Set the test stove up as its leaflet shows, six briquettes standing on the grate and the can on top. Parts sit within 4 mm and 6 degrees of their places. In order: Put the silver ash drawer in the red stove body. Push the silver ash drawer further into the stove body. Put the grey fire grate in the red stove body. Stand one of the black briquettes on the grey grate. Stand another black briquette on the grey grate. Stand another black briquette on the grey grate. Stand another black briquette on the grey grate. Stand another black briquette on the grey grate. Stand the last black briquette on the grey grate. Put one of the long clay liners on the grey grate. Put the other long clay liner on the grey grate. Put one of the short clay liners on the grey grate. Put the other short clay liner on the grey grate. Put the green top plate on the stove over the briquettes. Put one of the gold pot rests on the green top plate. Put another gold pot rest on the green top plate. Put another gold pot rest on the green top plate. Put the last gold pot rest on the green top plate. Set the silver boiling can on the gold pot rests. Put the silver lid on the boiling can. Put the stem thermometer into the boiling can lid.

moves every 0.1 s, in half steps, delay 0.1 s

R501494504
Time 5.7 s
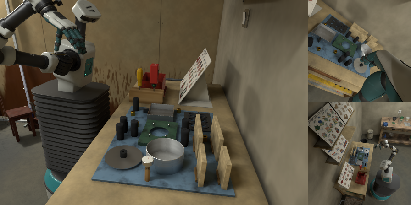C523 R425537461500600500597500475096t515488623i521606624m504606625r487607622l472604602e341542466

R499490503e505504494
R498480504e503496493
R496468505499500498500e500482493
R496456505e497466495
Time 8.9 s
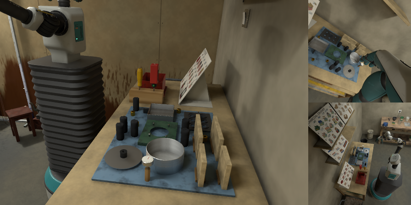C523 R426492460501600498596499473096t515488623i521606624m504606625r487607622l472604602e332484472

R540498484490508492500
R549500483488508489500
R554500483487508487500
R559502484485508486500
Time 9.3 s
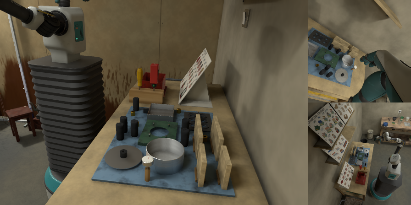C523 R435493456507599491594490469096t515488623i521606624m504606625r487607622l472604602e335482471

R566502486481506484500
R573502493480500482500
R578504500480496482500
R580508511479492480500
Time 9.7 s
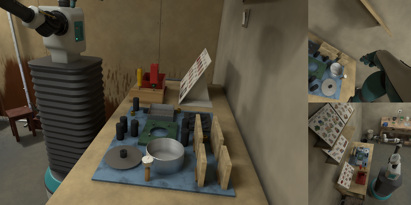C523 R449494453518596478592475469096t515488623i521606624m504606625r487607622l472604602e340480470

R582512524481486479500
R582518538484480480500
R578526551489476481500
R576538562496474481500
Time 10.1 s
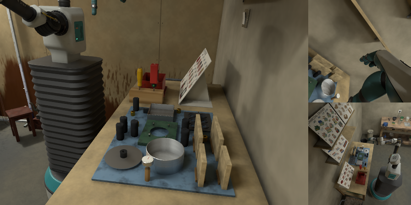C523 R466498458534589469590460483096t515488623i521606624m504606625r487607622l472604602e347477468

R572554567506474484500
R561570560512480492500
R547584543514488503500
R535592527514498510500
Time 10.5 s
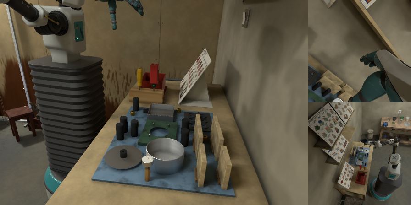C523 R481511471545587479588454495096t515488623i521606624m504606625r487607622l472604602e357478465

R526596521513502513500
R519598521512500514500
R513600525513500515500
R508596529513500515500
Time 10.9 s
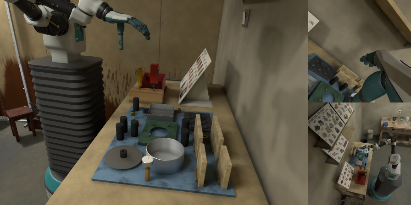C523 R485533475536593488593463492096t515488623i521606624m504606625r487607622l472604602e368477464

R500594532513498515500
R494590531512498514500
R492584530510498515500
R489578530510498515500
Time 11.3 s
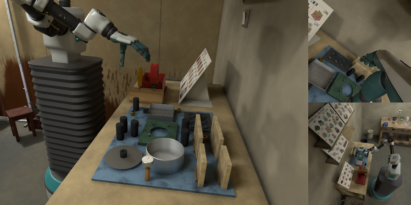C523 R485553482525597497596474489096t515488623i521606624m504606625r487607622l472604602e378479463

R486570529509498513500
R485560525508500512500
R485550517505500511500
R487540513504500509500
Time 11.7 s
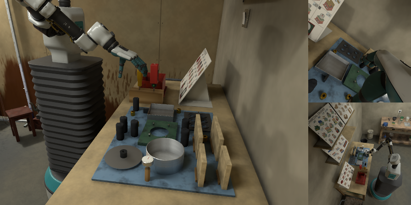C523 R482568487516599503598485489096t515488623i521606624m504606625r487607622l472604602e386481463

R491530511505502507500
R494518509502502503500
R496508505
R498502504
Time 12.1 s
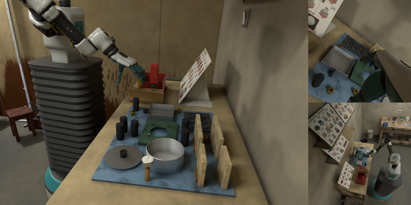C523 R480575488512599505599489488096t515488623i521606624m504606625r487607622l472604602e390482463

hold
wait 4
R499494506
hold
R498494504
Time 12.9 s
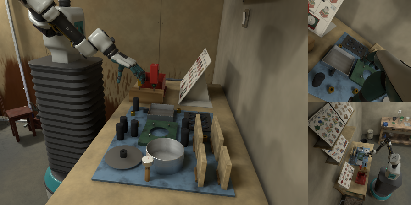C523 R480575488512599505599489488096t515488623i521606624m504606625r487607622l472604602e390482463

hold
hold
hold
R500496500
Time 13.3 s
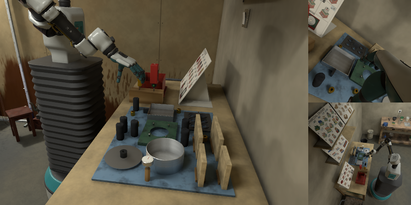C523 R479574489512599505599489488096t515488623i521606624m504606625r487607622l472604602e390482463

R504492492499500503500
R508484480
R513476469497498502500
R516468463498498501500
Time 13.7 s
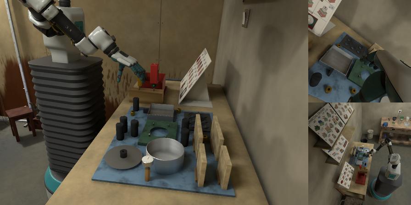C523 R481573485510599505599490488096t515488623i521606624m504606625r487607622l472604602e389482463

R518462459500498500500
R518458459501498497500
R517456461502498496500
R516460470501498494500
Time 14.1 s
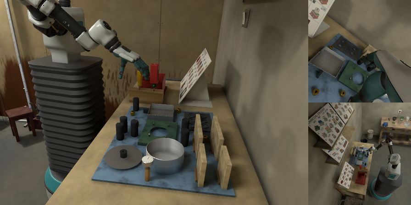C523 R485565476511599505599490490096t515488623i521606624m504606625r487607622l472604602e387479464

R511466478501498494500
R506476488
R504488495
R501496502499500498500
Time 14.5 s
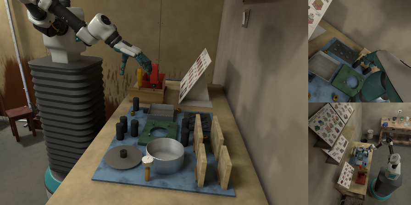C523 R487560471514599507599487491096t515488623i521606624m504606625r487607622l472604602e385477465

R499498503
hold
hold
hold
R498496501
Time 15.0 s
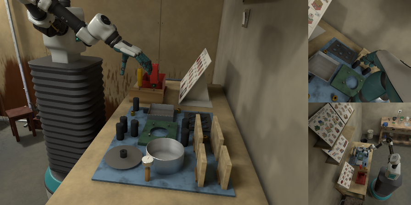C523 R487560471514599506599486491096t515488623i521606624m504606625r487607622l472604602e385478464

R498494497499500498500
R497492492498500497500
R494492487497500495500
R493490483497500495500
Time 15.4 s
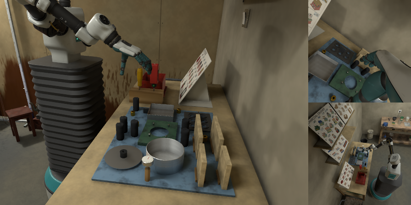C523 R487559469516599506598485491096t515488623i521606624m504606625r487607622l472604602e383479464

R494490480498500494500
R492490478495500493500
R490490475494500492500
R489490474494500492500
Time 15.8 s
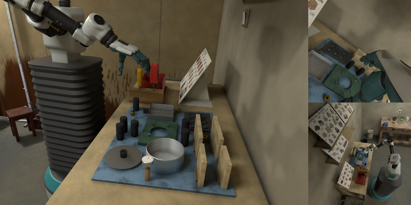C523 R485557464520598503598480491096t515488623i521606624m504606625r487607622l472604602e378483461

R488492469494500492500
R488494469493498490500
R487496470493498490500
R485500471493498490500
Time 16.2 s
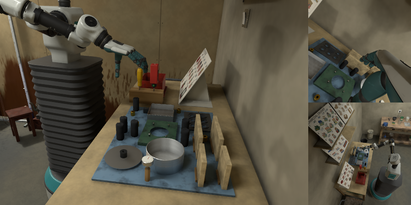C523 R483556457527596499596473493096t515488623i521606624m504606625r487607622l472604602e370492457

R487504475495498489500
R489506476496498491500
R490510478494498492500
R493514483493496490500
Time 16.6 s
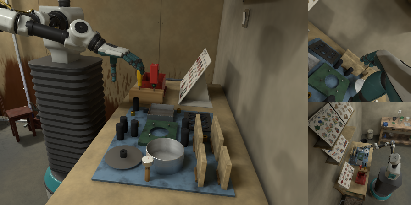C523 R481558451534594496594466496096t515488623i521606624m504606625r487607622l472604602e362507454

R495518489493496490500
R498518494494496492500e486594505
R502520499495496493500e494590509
R506524501494496495500e501590516
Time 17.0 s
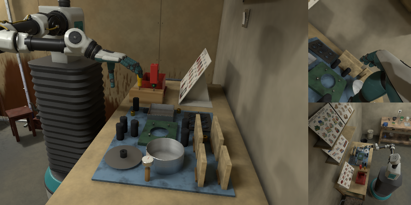C523 R480562448540591494592460500096t515488623i521606624m504606625r487607622l472604602e358527453

R509526506494496495500e509596520
R512526511
R516526513498500497500
R519528516
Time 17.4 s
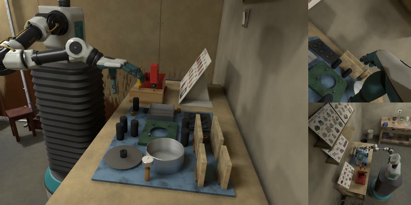C523 R482568449543590492590457504096t515488623i521606624m504606625r487607622l472604602e360547458

R518528519499502503500
R520526522501504504500
R523526526502506506500
R522524529503506508500
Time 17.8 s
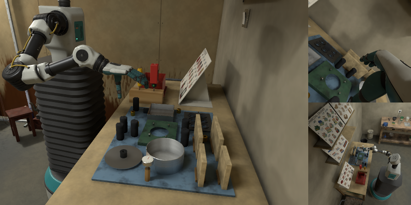C523 R486574453542590491591458502096t515488623i521606624m504606625r487607622l472604602e368566466

R523522533503506508500
R523520537506506508500
R522518543507506510500
R522514546507504510500
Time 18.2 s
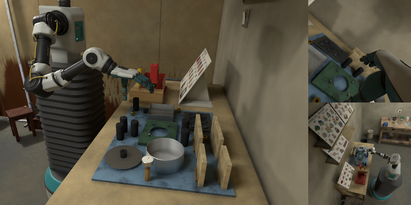C523 R491580460536593493593464496096t515488623i521606624m504606625r487607622l472604602e381579478

R521510549507504510500
R520506550505502511500
R518504551505502511500
R518500551507500510500
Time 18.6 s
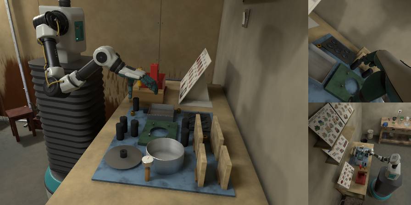C523 R495583470528596497596472493096t515488623i521606624m504606625r487607622l472604602e394587491

R516496552507500510500
R515494550506500508500
R511494548506498508500
R509492545505498507500
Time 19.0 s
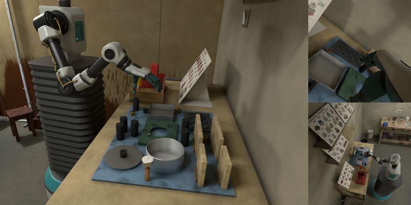C523 R499583480522598502597479491096t515488623i521606624m504606625r487607622l472604602e405589502

R507492539505498507500
R506492537505498507500
R504492531503500505500
R504492527502500503500
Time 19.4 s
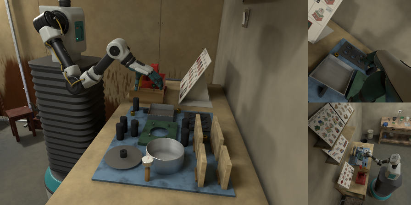C523 R500582488517598505598484492096t515488623i521606624m504606625r487607622l472604602e412589510

R502492520502498503500
R500494514
R500494510
hold
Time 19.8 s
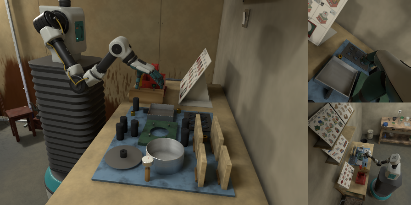C523 R501581492515599507599486492096t515488623i521606624m504606625r487607622l472604602e415588514

hold
hold
R493514515t500508501i500493501m500492500r500492500l500494503
R486536526t500512501i500488501m500488500r500488500l500491505
R484562530t500512501i500486501m500488500r500488500
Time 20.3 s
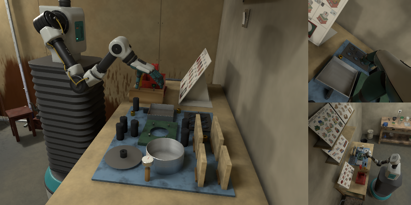C523 R500582492515599507599486492096t515489623i521604625m504605625r487605622l472603603e414589516

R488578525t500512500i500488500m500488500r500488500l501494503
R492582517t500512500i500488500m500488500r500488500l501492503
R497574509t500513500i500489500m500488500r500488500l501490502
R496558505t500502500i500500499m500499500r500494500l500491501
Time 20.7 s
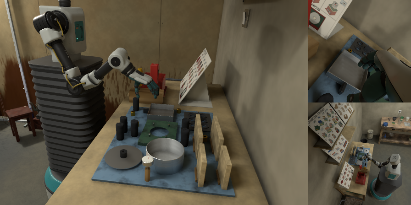C523 R498598497515599507599486492067t515505624i521587626m504589625r488589622l472593608e406595523

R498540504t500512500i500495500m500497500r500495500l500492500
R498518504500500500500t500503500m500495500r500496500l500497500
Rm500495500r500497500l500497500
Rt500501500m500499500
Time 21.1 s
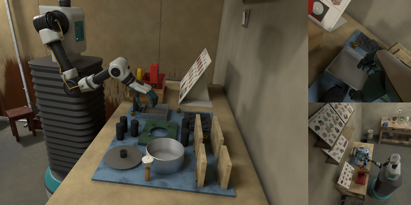C523 R498608498515599507599486492050t515516625i521580625m504582625r488580622l473582609e402597525

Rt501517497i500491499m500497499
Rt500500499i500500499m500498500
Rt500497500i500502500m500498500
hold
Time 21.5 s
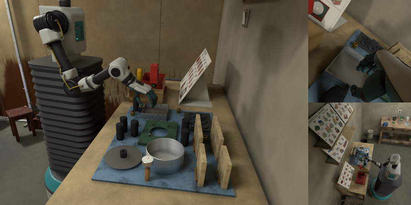C523 R498608498515599507599486492036t516525623i521573625m504578625r488579622l473581609e402597525

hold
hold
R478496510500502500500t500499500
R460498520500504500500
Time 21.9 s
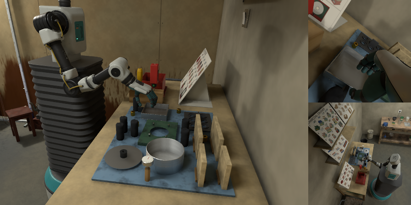C523 R498608498515599507599486492047t515516624i521579625m504578625r488579622l473581609e402597525

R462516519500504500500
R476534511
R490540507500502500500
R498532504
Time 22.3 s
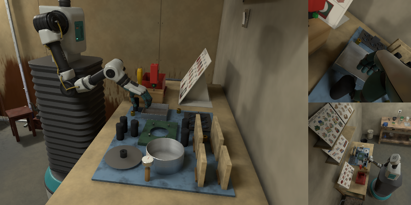C523 R491612501515599507598486490048t515515624i521579625m504578625r488579622l473581609e395600529

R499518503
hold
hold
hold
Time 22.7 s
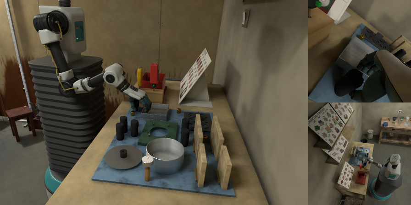C523 R491616501515599507598486489048t515515624i521579625m504578625r488579622l473581609e392600530

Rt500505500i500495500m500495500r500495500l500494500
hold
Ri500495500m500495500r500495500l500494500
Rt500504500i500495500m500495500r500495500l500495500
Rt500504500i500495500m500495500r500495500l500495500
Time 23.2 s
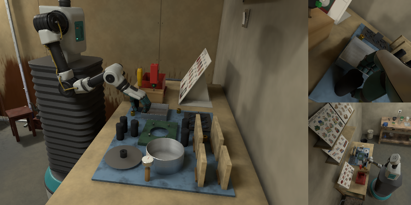C523 R491616501515599507598486489038t515520624i521573625m504573625r488574622l473574609e392600530

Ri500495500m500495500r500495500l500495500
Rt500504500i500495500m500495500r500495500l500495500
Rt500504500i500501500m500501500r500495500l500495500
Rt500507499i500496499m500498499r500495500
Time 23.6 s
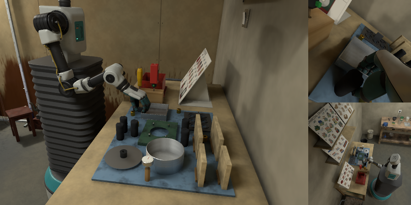C523 R491616501515599507598486489031t515523624i521569626m504568626r488568622l472568609e393600530

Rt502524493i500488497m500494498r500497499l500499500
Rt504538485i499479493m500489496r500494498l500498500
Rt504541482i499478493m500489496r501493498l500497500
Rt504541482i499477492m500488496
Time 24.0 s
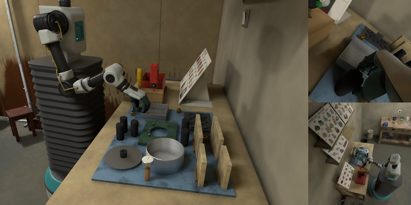C523 R491616501515599507598486489027t516525624i521568625m504567625r487566622l472567609e392600530

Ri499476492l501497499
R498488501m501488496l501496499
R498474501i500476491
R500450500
